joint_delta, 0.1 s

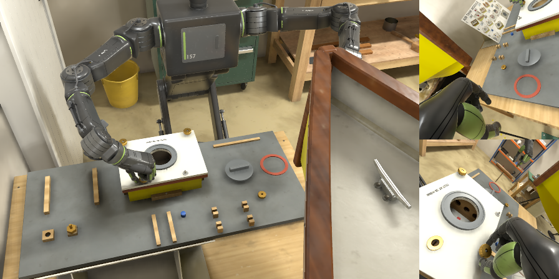R joints 88 48 -87 60 125 -84 -81, 542 -296 133, 0 0 -100, -3 100 0, 12, tips 15 28 124, 15 67 125, 7 43 74, -10 40 66, -21 39 59. L joints 112 68 -108 99 111 -56 -22, 498 295 191, 1 0 -100, -68 73 -1, 22, tips 15 -21 124, 15 -73 125, 7 -43 74, -10 -40 66, -21 -39 60. Torso joints 375. Base. Camera 1373 -308 1095, -69 18 -70, 25 97 1

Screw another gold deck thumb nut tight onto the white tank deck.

R500475504461497454439494t500504500i500496500m500500500r500500499l500500499 L501501500501500500501499t500501500i500500500m500500500r500500499l500500500
